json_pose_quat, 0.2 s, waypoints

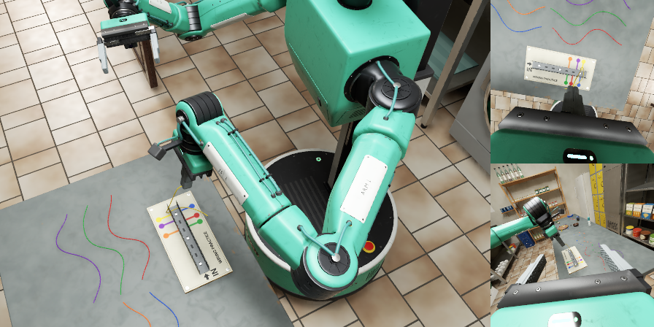R 569 -88 1091, 13 97 -18, 98 -15 -9, 110. L 528 195 965, 22 4 -97, 13 -99 -1, 0. Camera 636 832 1892, -22 -56 -80, -94 35 1
{"right": {"position": [0.569, -0.088, 1.091], "rotation": [0.444, -0.601, -0.476, -0.463], "gripper": 0.110}, "left": {"position": [0.528, 0.195, 0.965], "rotation": [0.012, -0.992, -0.063, -0.112], "gripper": 0.000}}

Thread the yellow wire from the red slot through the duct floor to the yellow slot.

{"right": {"position": [0.569, -0.088, 1.092], "rotation": [0.443, -0.601, -0.476, -0.464]}, "left": {"position": [0.538, 0.199, 0.997], "rotation": [0.013, -0.990, -0.067, -0.122]}}
